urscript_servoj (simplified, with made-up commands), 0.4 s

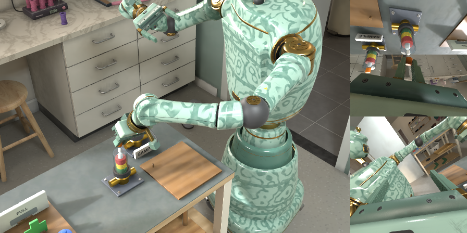R joints 47 44 -14 113 -70 97 -56, 387 -148 363, -33 94 -7, 87 28 -40, 110. L joints 97 38 -88 72 -97 67 113, 676 184 182, 33 -46 -83, 94 27 22, 16. Torso joints 259. Camera 939 1280 1141, -30 -73 -61, -92 38 -1
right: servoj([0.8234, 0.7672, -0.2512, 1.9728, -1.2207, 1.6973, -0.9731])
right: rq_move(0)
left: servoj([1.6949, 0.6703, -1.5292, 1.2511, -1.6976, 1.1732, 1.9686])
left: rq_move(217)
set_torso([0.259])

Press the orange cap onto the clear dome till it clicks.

right: servoj([0.8232, 0.7672, -0.2512, 1.9720, -1.2206, 1.6980, -0.9740])
left: servoj([1.6147, 0.7014, -1.4460, 1.2401, -1.6123, 1.1093, 2.1513])
left: rq_move(255)
